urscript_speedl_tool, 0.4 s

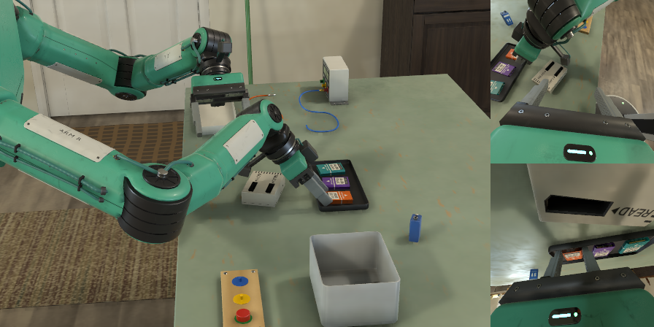R 133 707 1317, 61 79 4, -7 0 100, 39. L -67 600 1423, 12 64 -76, -99 -1 -17, 94. Camera 727, -2 43 90, 100 4 0

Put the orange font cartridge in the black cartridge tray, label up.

speedl(in_tool([0.000, -0.001, -0.003, 0.00, 0.00, 0.00]), a=5) # right
rq_move(142) # right
speedl(in_tool([0.000, 0.000, 0.000, 0.00, 0.00, 0.00]), a=5) # left
rq_move(38) # left
